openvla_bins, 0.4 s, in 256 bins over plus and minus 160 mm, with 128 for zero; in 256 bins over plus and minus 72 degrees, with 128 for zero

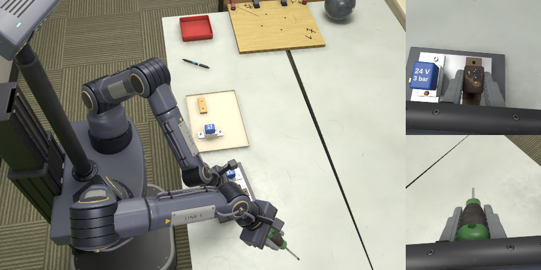R 197 281 997, 58 57 58, -42 82 -39, 31. L 112 187 1263, 59 31 75, 29 78 -55, 28. Base. Camera 1220, 0 -58 -82

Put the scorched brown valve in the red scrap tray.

128 128 128 128 128 128 2 127 101 96 127 126 125 1 128 128 128
